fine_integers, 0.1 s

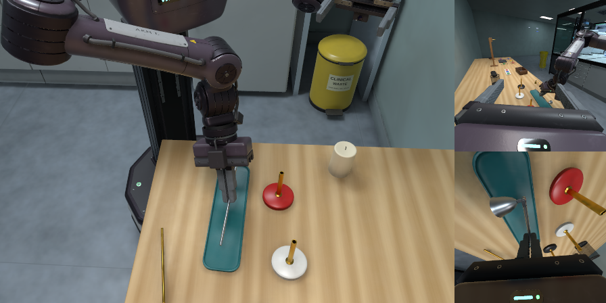R 521 -113 61, 50 -16 -85, 66 70 26, 3. L 451 206 324, 47 -88 -7, -88 -47 -5, 110. Camera 919 -348 725, -57 33 -75, 51 86 -1
52099,-11304,6059,10322,23782,750,319,45091,20613,32446,16140,-10184,15503,11000

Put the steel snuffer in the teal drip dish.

52220,-11347,4591,10278,23713,718,0,45092,20625,32440,16141,-10197,15508,11000
